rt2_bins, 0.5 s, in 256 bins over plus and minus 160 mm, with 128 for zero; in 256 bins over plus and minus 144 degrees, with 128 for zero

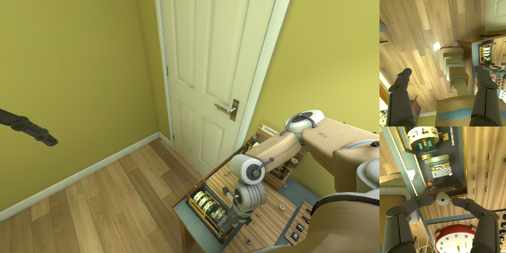R 183 -289 87, 0 0 -100, -4 -100 0, 34, tips 0 -26 130, 0 25 130. L 400 160 530, 0 0 -100, 0 -100 0, 126, tips 0 75 146, 0 -74 147. Base. Head -30 40. Camera 89 -44 738, 66 -38 -65, -50 -87 0

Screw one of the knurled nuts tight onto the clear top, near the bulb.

0 128 128 127 128 128 172 210 128 133 128 128 122 128 128 128 128 128 128 128 0 128 128 128 128 128 128 128 128 128 128 128
